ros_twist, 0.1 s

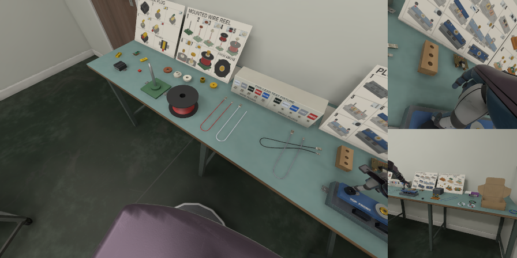R 448 -454 75, 0 0 -100, 77 -63 0, 34, tips 20 10 104, 12 77 105, 5 37 62, -8 34 56, -18 33 50. Base. Camera 116 25 601, 50 22 -83, 40 -92 0

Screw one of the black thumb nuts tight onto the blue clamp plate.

twist: {linear: {x: -0.018, y: 0.015, z: -0.005}, angular: {x: 0.00, y: 0.00, z: 0.00}}
gripper: {position: 0.040}
thumb: {thumb_x: -0.006, thumb_y: -0.015, thumb_z: 0.005}
index: {index_x: 0.000, index_y: 0.000, index_z: 0.000}
middle: {middle_x: 0.000, middle_y: 0.000, middle_z: 0.000}
ring: {ring_x: 0.000, ring_y: 0.000, ring_z: 0.000}
little: {little_x: 0.000, little_y: 0.000, little_z: 0.000}
cmd_vel: {linear: {x: 0.000, y: 0.000}, angular: {z: 0.00}}
